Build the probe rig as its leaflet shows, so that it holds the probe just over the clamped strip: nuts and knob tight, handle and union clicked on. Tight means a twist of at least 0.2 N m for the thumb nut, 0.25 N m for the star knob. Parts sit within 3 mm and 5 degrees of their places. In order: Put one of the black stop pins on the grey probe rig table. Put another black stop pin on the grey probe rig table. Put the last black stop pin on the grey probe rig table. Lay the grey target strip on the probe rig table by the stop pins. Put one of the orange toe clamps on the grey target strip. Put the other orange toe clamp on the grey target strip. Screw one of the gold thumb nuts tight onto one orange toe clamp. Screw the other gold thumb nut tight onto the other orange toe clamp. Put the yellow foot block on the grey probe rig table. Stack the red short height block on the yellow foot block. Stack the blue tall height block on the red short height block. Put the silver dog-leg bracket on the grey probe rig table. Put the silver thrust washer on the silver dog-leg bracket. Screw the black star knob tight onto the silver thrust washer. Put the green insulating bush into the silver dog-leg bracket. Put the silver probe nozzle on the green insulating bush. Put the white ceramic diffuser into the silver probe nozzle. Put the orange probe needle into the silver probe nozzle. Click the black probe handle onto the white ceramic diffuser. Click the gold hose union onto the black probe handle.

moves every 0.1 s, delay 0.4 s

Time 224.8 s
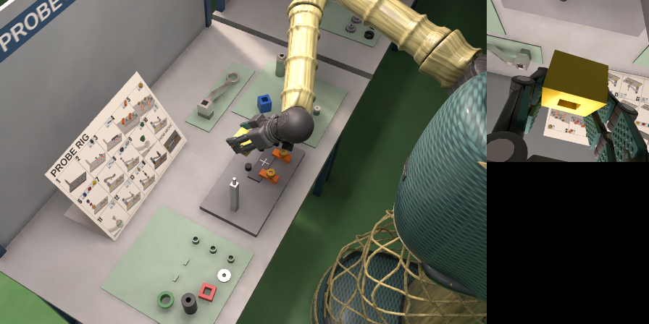C556 R502758439445574539442500418054e558690534

R497524488e491518492
R499522497
R501513501
hold
hold
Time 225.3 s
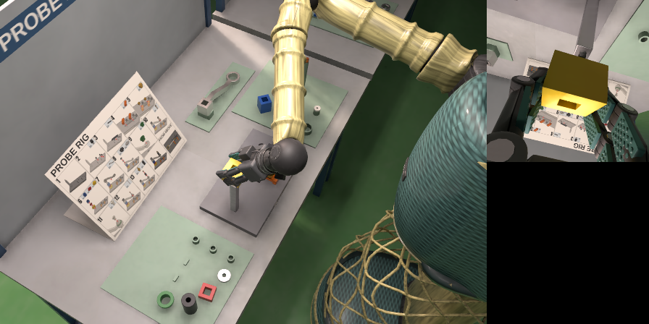C556 R496764418442574534450500413054e543692516

hold
R500503500500499500500
R500507499
R501507499501499500500
R501506500
